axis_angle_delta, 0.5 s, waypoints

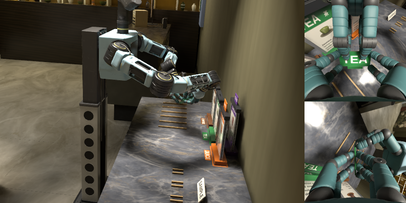R 430 -35 216, -52 49 -70, -51 48 71, 0, tips 19 -7 130, 19 7 130, -19 7 131, -19 -7 131. L 418 -25 208, 52 -48 -71, -68 -73 0, 61, tips 18 39 122, 19 -38 122, -19 -38 122, -19 38 122. Base. Camera 430 -1696 782, -11 94 -34, 99 13 5

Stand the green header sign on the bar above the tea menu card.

right rotation: -0.74 0.55 0.39 0.1; thumb: 0.0 1.1 -0.5; index: 0.0 -1.7 -0.9; middle: 0.0 -2.0 -1.1; ring: 0.0 2.0 -1.1
left position: -2.3 2.1 3.1; rotation: 0.86 -0.41 -0.29 0.1; gripper: 6.3; thumb: 0.0 0.1 0.2; index: 0.0 -0.1 0.2; middle: 0.0 -0.1 0.2; ring: 0.0 0.1 0.2
base: 0.0 0.0 0.0
